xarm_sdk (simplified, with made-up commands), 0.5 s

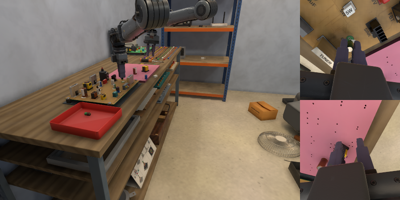R 317 -292 873, 9 3 -100, -78 -62 -9, 26. L 319 45 824, 0 0 -100, 82 -57 0, 11. Base. Camera -276 832 1127, 43 -80 -43, -89 -46 -3
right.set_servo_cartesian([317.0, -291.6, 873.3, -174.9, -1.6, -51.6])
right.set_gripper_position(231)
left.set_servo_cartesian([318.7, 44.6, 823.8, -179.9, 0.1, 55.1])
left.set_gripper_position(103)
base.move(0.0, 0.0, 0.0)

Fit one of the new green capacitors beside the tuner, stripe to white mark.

right.set_servo_cartesian([317.9, -306.0, 858.4, -180.0, 0.1, -55.9])
left.set_servo_cartesian([317.7, 44.4, 820.8, -179.9, 0.1, 55.1])
left.set_gripper_position(0)
